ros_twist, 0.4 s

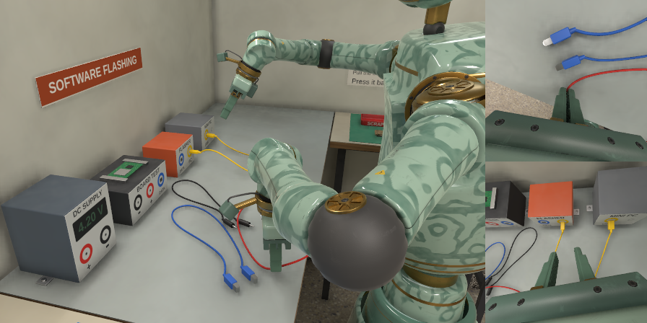R 578 -189 169, 47 11 -88, 22 -98 -1, 30. L 338 265 28, -4 -1 -100, 25 -97 0, 3. Base. Camera 244 851 511, 24 -88 -42, -97 -26 0

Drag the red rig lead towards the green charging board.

right_twist: {linear: {x: 0.000, y: 0.000, z: 0.000}, angular: {x: 0.00, y: 0.00, z: 0.00}}
right_gripper: {position: 0.030}
left_twist: {linear: {x: -0.007, y: 0.035, z: -0.022}, angular: {x: 0.01, y: -0.05, z: -0.01}}
left_gripper: {position: 0.000}
cmd_vel: {linear: {x: 0.000, y: 0.000}, angular: {z: 0.000}}
